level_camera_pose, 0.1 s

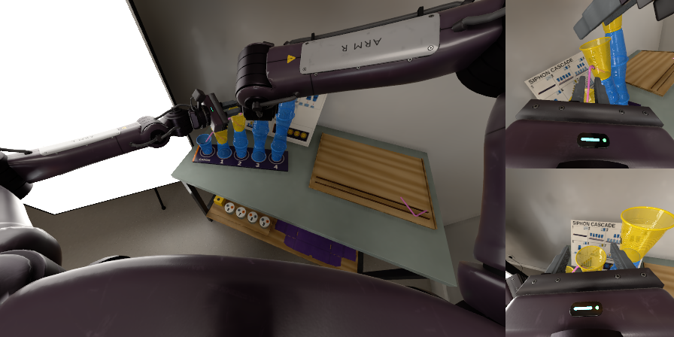R 32 275 501, 8 31 95, 100 0 -9, 78. L -43 357 502, 83 11 54, 47 38 -80, 16. Base. Camera 1419, 0 83 56, 100 0 0
R508569375508531595600500491078 L489589376583511554547538420016 B500500500

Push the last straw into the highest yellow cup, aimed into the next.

R508568374508531595600500491078 L489589375
